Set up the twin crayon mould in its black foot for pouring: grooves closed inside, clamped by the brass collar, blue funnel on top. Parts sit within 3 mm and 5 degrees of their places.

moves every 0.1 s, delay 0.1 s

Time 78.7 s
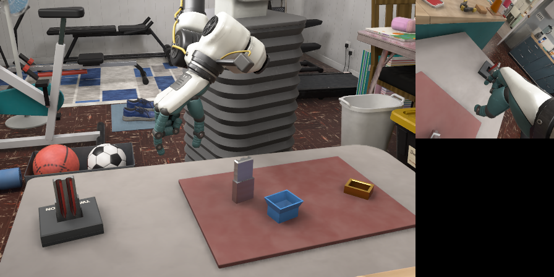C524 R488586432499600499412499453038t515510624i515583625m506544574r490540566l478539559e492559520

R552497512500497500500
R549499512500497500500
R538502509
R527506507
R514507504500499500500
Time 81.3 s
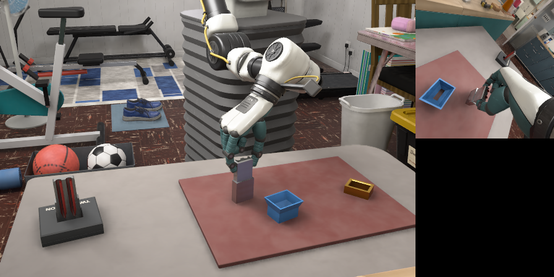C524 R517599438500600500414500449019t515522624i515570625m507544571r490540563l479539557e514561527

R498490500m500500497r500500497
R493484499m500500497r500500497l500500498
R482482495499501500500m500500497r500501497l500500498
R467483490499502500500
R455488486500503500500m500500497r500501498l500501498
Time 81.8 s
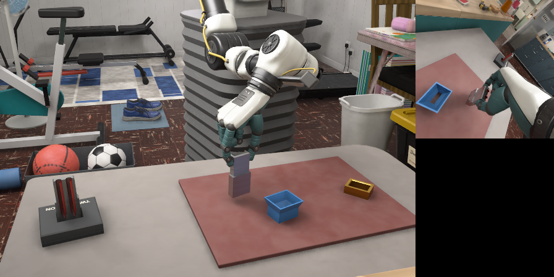C524 R512594436500600500414500450019t515522624i515570625m507544566r490540559l479539553e509561524

R449492484501503500500
R447494483500503500500
R447494483m500501499r499501499l500501499
R446494484500503500500
R446494483500503500500
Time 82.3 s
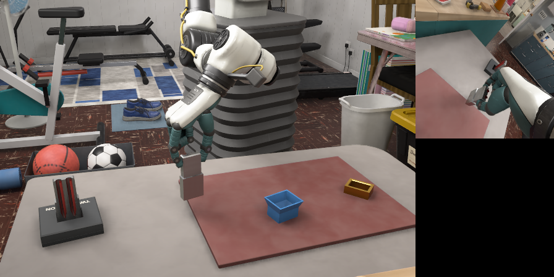C524 R488592428500600500411501453020t515522624i515570625m507544563r490541557l478540552e494558518

R445494483499503500500r500501499l500501500
R446494483499503501500
R446494484500503501500
R447494483500503500500
R447495485499503500500
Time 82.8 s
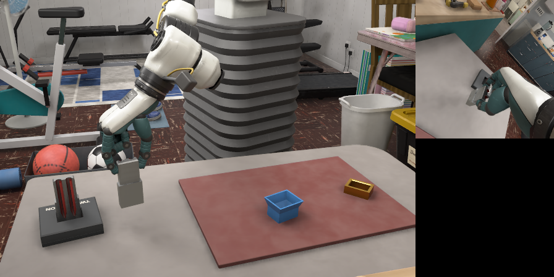C524 R457590418500600501409501459020t515522624i515570625m507545563r490543556l478542551e478546508

R450497489
R457500495499502501500
R469504503
R483505508
R493503508
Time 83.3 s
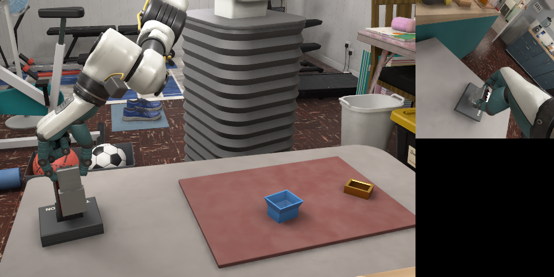C524 R435591414500600500407500462020t515522624i515570625m507545563r490543556l478542551e472540505

R499500505
hold
hold
hold
R500498504
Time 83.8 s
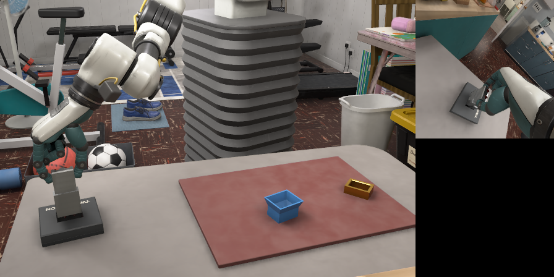C524 R434592415500600500407500462020t515522624i515570625m507545563r490543556l478542551e471541506

R499499506
R498501507
R499502507499501500500
R499502505
R500502504
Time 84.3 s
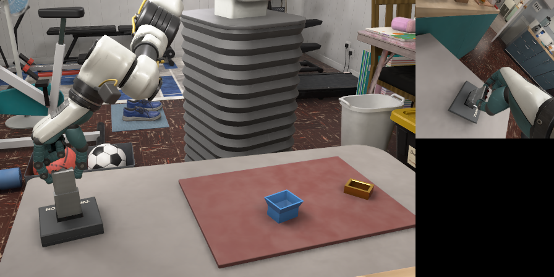C524 R434594417500600499407500463020t515522624i515570625m507545563r490543556l478542551e469543508

R500502503
R501503502
R500504502
R501505502
R501506502
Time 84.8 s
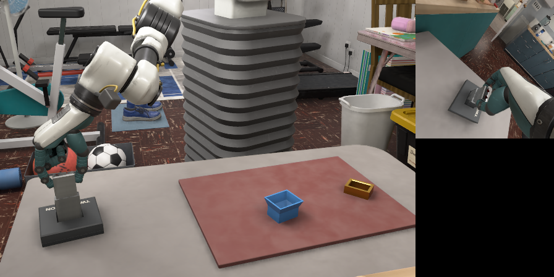C524 R433597417500600499407500463020t515522624i515570625m507545563r490543556l478542551e470543508

R501505502
R501503502
R500501502
hold
R500499502
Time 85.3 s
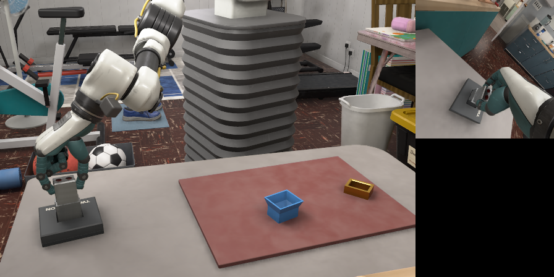C524 R433600417500600499407500463020t515522624i515570625m507545563r490543556l478542551e471543508

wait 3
Rt501509498i501491498
R500498502t499500500i500499500
Rt500498500i500502500
R501497502t500496500i500504500
R501496502t500490500i500511500m500499503r500499502l500499501
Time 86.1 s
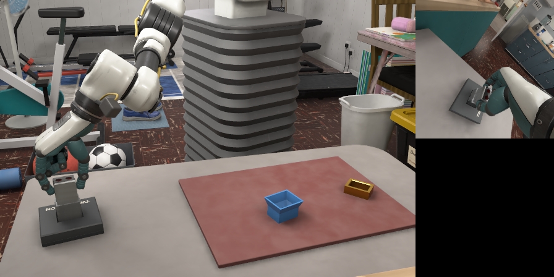C524 R433600417500600499407500463023t515520624i515571625m507545563r490543556l478542551e471543507

R501492502i500510500m500500506r500497503l500500503
R500484502t500495500m500500506r500498506l500499504
R500477502m500500506r500499504
R500474502m500499505r500500503l501498504
R500474502r500500502
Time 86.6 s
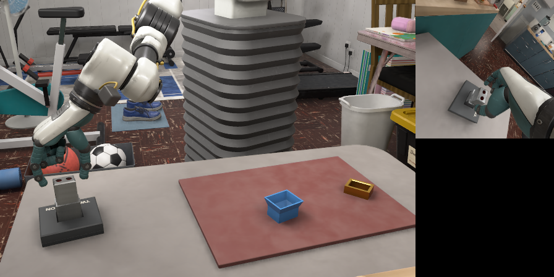C524 R433592417500600499407500463036t515511624i515582625m507544572r490540562l478540556e468543509

R501481502m500500502r500500502l501499503
R501489502r500500502
Rr500500502l500500502
Rr500500502
hold
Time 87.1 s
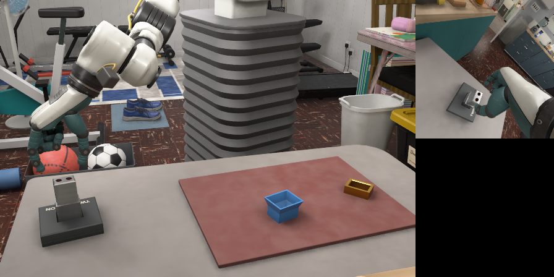C524 R433588417500600499407500463036t515511624i515582625m507544574r490540566l478539560e466542509

hold
Ri501501500m500500501
Rt500495501i502507501m499501512
Rt500486501i505514501m498510532
Rt500480499i506520499m499539546
Rt500483498i506513499m501559536
Ri504508498m502543516
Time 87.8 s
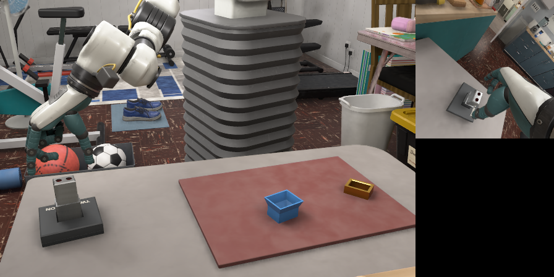C524 R433588417500600499407500463075t515494625i521601626m504568618r490540566l478539560e466542509

Ri502503499m501525501
Rm500510499
hold
Rt500511501i500489500m500488500
R502498502500499500500t500515501m500487500
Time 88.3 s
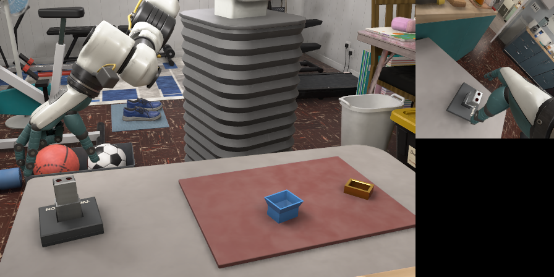C524 R433588417500600499407500463095t515491624i523601626m506602625r490540566l478539560e466542509

R507498501500497500500i500490500m500488500
R513499501500495500500t500505500i501500500m500499500l501500499
R523500500500491500500i500498500m500498500l501500500
R533502500500487500500i500498500
R543504500500483500500
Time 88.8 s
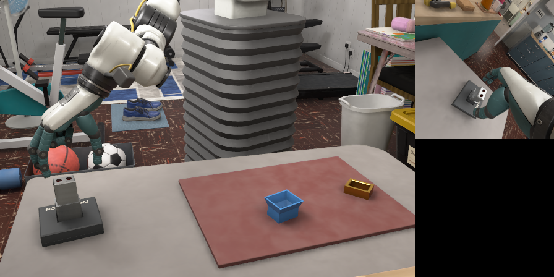C524 R440588417500600499411500454073t515503624i524591626m506592625r490540566l479539560e467544510

R550504500500480500500
R554505500500478500500
R555505501499478500500
R555506503500478500500
R555505504500477499500
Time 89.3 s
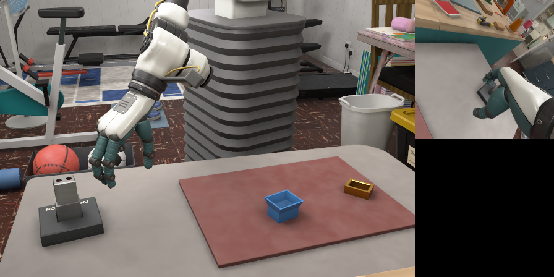C524 R469592417500600499437499423072t515503624i523590626m506591625r490540566l479539560e475554517

R556505504500477499500
R556506506500477500500
R556506507500477500500
R555506508500477500500
R555505509500477499500
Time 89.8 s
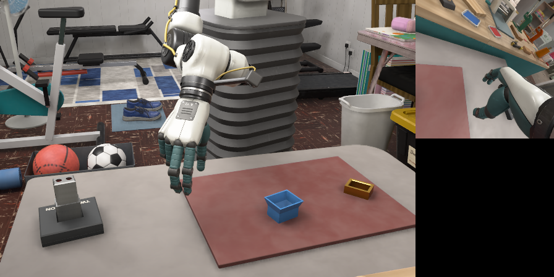C524 R498596419500600500474500404072t515503624i523590626m506591625r490540566l479539560e487560521

R554505510500478499500
R555505511500477500500
R555505512500477500500
R555506514500477499500
R554506515500477499500
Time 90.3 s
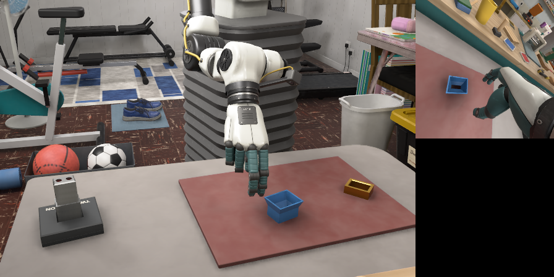C524 R527600425500600500515500401072t515503624i523590626m506591625r490540566l479539560e501563525

R553505515500478500500
R552505516499478500500
R553506518500477500500
R552505519500477500500
R553504519500477499500
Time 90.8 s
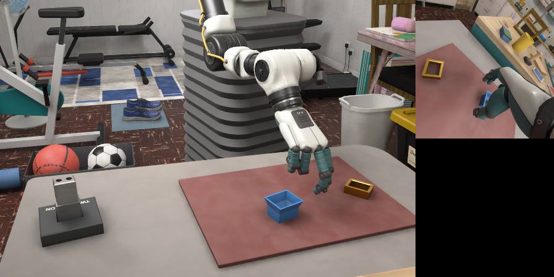C524 R554603433500600500553500415072t515503624i523590626m506591625r490540566l479539560e515561528

R551506521500478500500
R548505520500480500500
R543504520500481500500
R534502516500485499500
R525502512500489499500
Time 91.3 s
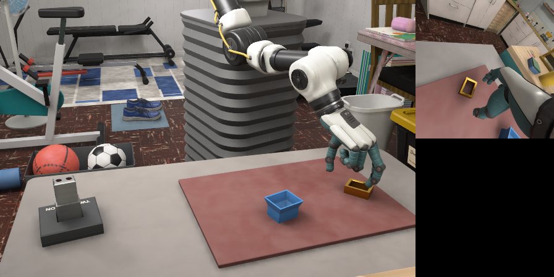C524 R577607443500600500579500438072t515503624i523590626m506591625r490540566l479539560e526557529

R516501508500493500500
R509500505
R504498503500499500500
hold
R500498501
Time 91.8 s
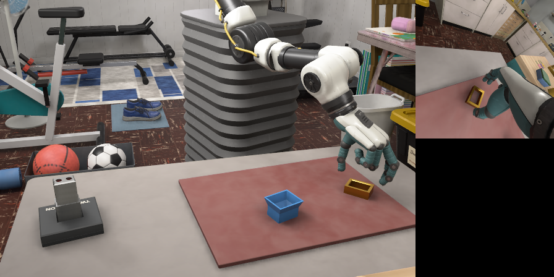C524 R582607445500600500583500444072t515503624i523590626m506591625r490540566l479539560e529556529

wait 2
R500500501t500504500i500497500m500496500
R500502501t500507500i500498500r500500499l500500499
R500508500t500503500i500497500r500501500l500500499
R500513500t501508500i500496500m500495500r500500499
R500516500t500499500i500499500m501500500r500500501l500500501
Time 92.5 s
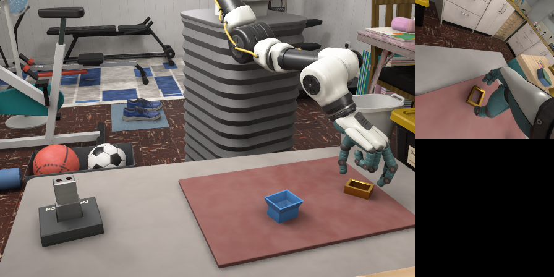C524 R582610444500600500583500444064t515508624i523587626m506587625r490540566l479539559e528556528

R500515501t500504500i500496500m500495500
R500509501499499500500t500504500i500496500m500495500
R500504501t500504500i500496500
Rt500504500i500496500m500495500
Rt500504500i500496500m500495500
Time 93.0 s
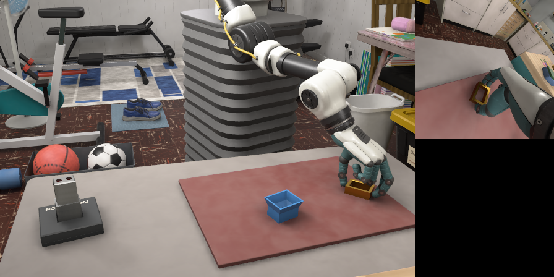C524 R581616444500600500583500444052t515513625i523582626m506580625r490540566l479539560e528555527

Ri500495500m500499500
Rt500499500i500495500m500501500
Rt500505499i500498499m500497499r500500499l500500499
Rt501517498i500493499m500491498r500500497l500500498
Rt502528494i499489498m500487497l501500497
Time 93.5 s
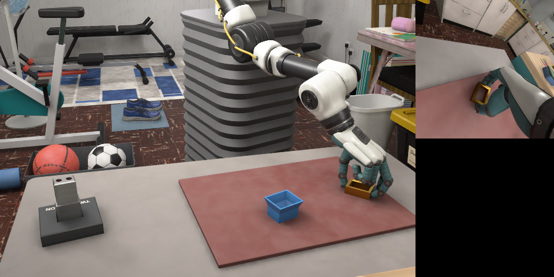C524 R582616444500600500583500444048t515515624i524578625m506578625r490540565l479539559e528555527

Rt502529493i499486497m500486496r500500497
R501496502t502530493i498485497m499485496r500500497l501501497
R499490501500501500500t502529493m499484496r500500497
R496481501500502500500r500500497l500500498
R487476499500506500500m500485496r500500497l500500498
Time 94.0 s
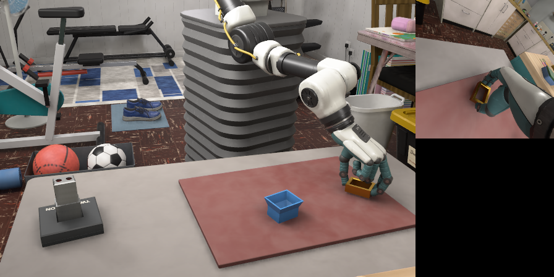C524 R581613444500600500582500443046t515516624i523577625m506577625r490540561l479540555e528556528

R474474497500511500500
R461477495500516500500r500501498l500501498
R451481493500520500500
R447487492500522500500
R445490492500523500500r500501498l500501498
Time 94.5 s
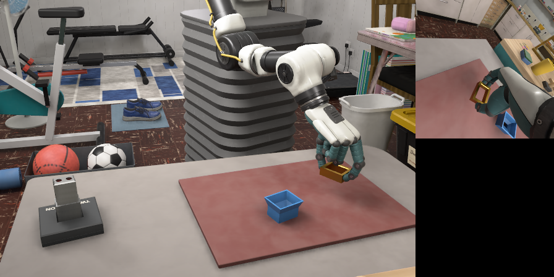C524 R563604441500600500565500424046t515516624i523577625m506577625r490541558l479541552e520562532

R445491492500523500500
R443490492500524501500
R444490492500524501500i499485498r499502499
R444490491500524501500
R445491492500523500500
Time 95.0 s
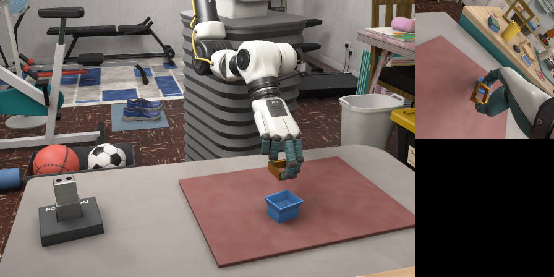C524 R531600436500600500524500403046t515516624i523577625m506577625r490543556l478542551e500567534

R444490492500523500500
R444491492500523500500
R445490492500523500500
R445490492500524501500
R444489492500524501500
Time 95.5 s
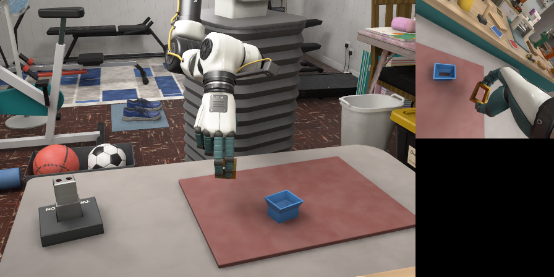C524 R502595431501600500482500402046t515516624i523577626m506577625r490543556l478542551e482565530

R445490492500523500500
R444490492500523500500
R444490492500524501500
R444490492500524501500
R445490492500523500500
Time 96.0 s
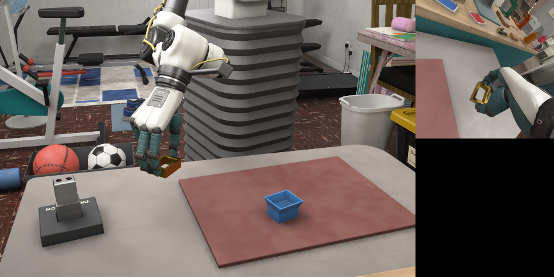C524 R473592426500600500443500418046t515516624i523577626m506577625r490543556l478542551e468558525

R443490492500524500500
R444490493500524500500
R445489493500523501500
R450490493500521501500
R455492494500519501500
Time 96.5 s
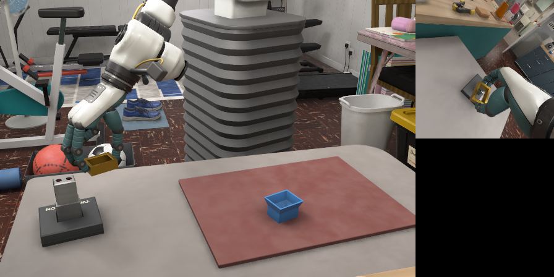C524 R446588422501600500417501444046t515516624i523577626m506577625r490543556l478542551e462550518

R464497496500515500500
R476502498500510500500
R487505499500506501500
R496503501
R500501502
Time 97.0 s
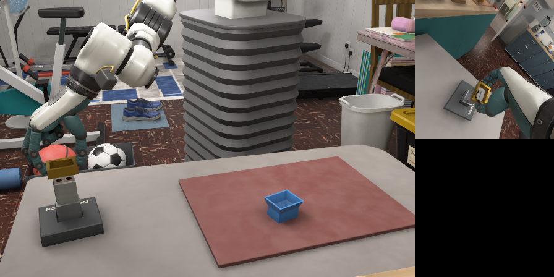C524 R432590420501600501407501463046t515516624i523577626m506577625r490543556l478542551e464543510

hold
R501498501499500500500
hold
hold
R501499502
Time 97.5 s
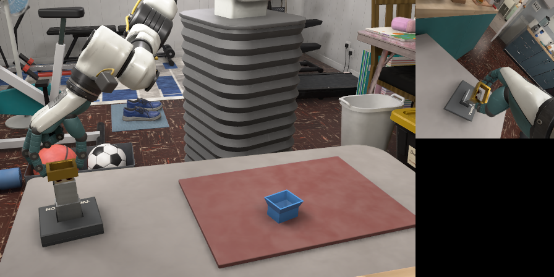C524 R432590419500600500407500462046t515516624i523577626m506577625r490543556l478542551e464544511

R501501501499500500500
R501503501
R501503501
R501504501
R501505501
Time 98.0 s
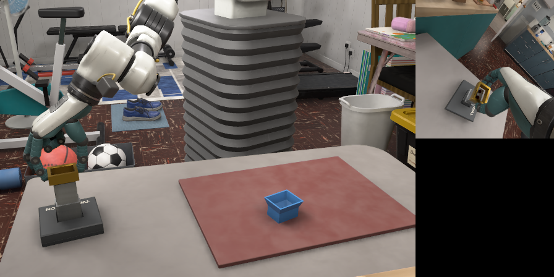C524 R433593419500600499407500462046t515516624i523577626m506577625r490543556l478542551e465544511

R501508502
R501510502
R500513502
R501514502
R501514502
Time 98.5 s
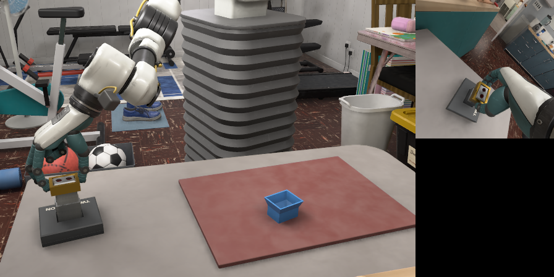C524 R433599419500600499407500462046t515516624i523577626m506577625r490543556l478542551e468545510

R501513502
R501512502
R501511502
R501510502
R501508502
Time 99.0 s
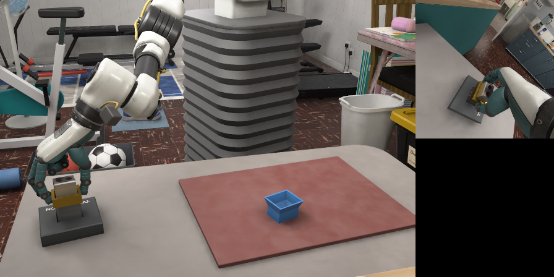C524 R433604419500600499407500463046t515516624i523577626m506577625r490543556l478542551e471544508

R501508503
R501507503
R501503503
R501499503
hold
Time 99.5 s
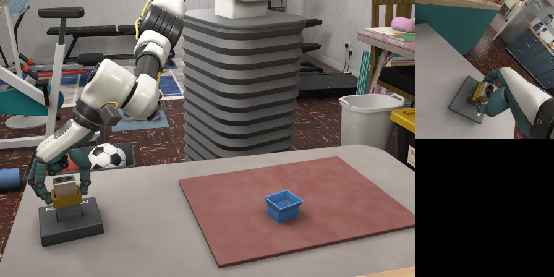C524 R433604419500600499407500462046t515516624i523577626m506577625r490543556l478542551e471544509

R501499502500499500500
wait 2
Rt501523495i500489498m500489497
R501498502t500508499i500496499m500496499
Rt500499500i500501500m500501500
Rt500497500i499503500m500503500
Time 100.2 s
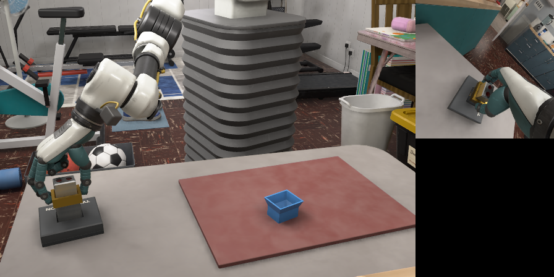C524 R433604419500600499408500462048t515515624i524578625m506578625r490543556l478542551e470545509

Rt500495500i500505500m500505500
Rt500488500i500512500m500512500r500498504l500499504
Rt500491500i500509500m500509500l500499503
Rt500496500m500505500r500498507l501498505
Rl500500503
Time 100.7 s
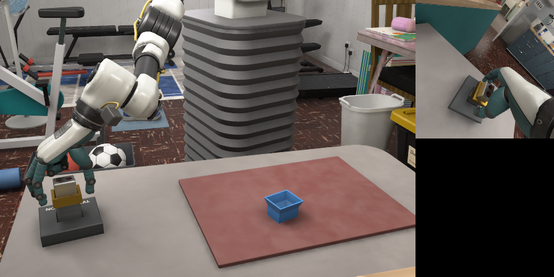C524 R433604419500600499408500462070t515504625i523589625m506589625r490541560l478540554e470545509

R500497503i500499500r500500504l500500503
Rr500500502l500500502
R500497502r500500502
Rr500500502l501500501
Rl501500501
hold
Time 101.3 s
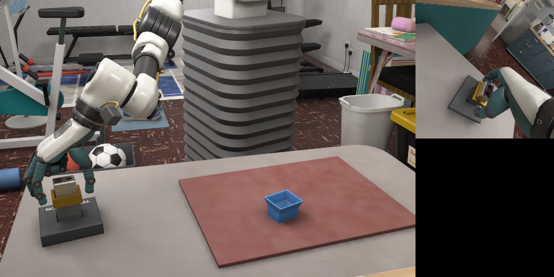C524 R433604419500600499408500462069t515504625i523588625m506589625r490540566l478540558e470545510

R501496502l500499501
R501495502
R500490502
R500482502
R502472502
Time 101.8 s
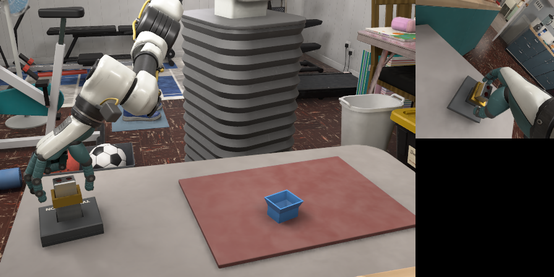C524 R433601419500600499408500462069t515504625i523588625m506589625r490540566l478539559e468545510

R505465502500498500500
R514466502500494500500
R528474503500487500500
R540484503500481500500i500501500
R550492503501477499500
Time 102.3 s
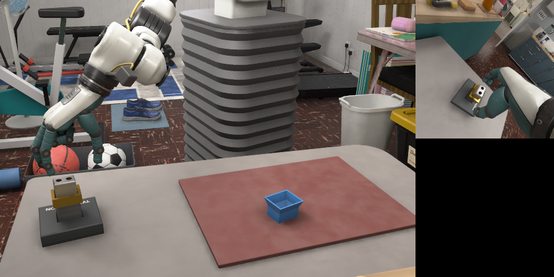C524 R443587420500600499415499447069t515504625i523589625m506589625r490540566l478539559e462547515

R554500503501475499500
R557505503500473500500
R557507503500473500500
R557508502500474500500
R556509502500474500500
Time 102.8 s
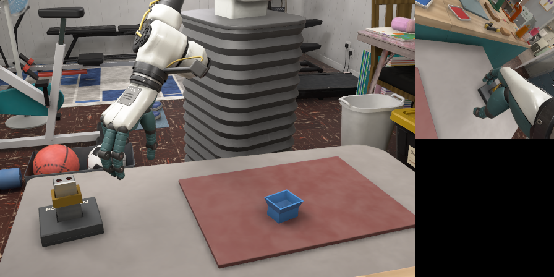C524 R472590421500600500448500415070t515504625i523589625m506589625r490540566l478539559e469556521

R557510503500473499500
R557509503500473499500
R556509502499474500500
R556509502499474500500
R557509503500473500500
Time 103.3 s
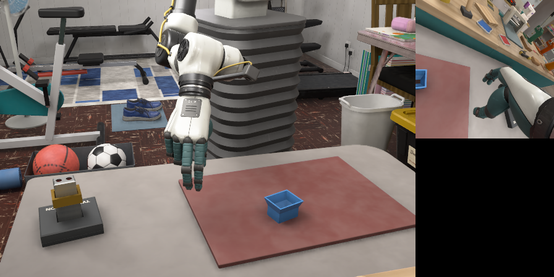C524 R501596421500600500493500400070t515504625i523589625m506589625r490540566l478539559e483561523

R556509503500474500500
R555509503500474500500
R552508503500475500500
R547507503500478499500
R538505502499482499500
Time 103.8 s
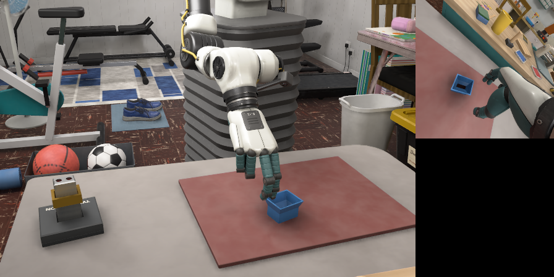C524 R528601422500600501537501407070t515504625i523589625m506589625r490540566l478539559e499560521

R528503502499487500500
R518501502500492500500
R509500501500496500500
hold
hold
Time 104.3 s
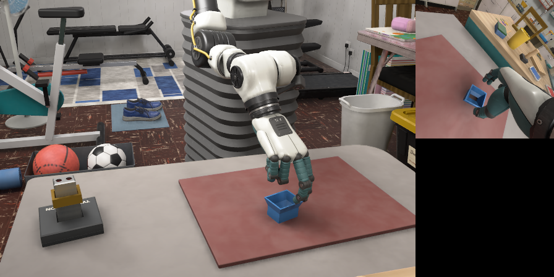C524 R537603423500600500550500413070t515504625i523589625m506589625r490540566l478539559e504559520

hold
R501498502
Rt500503500i500497500m500497500
R501500502t500504500i500498500m500498500
R500504501500499500500t500503500i500497500m500497500
R500512501t500504500m500497500
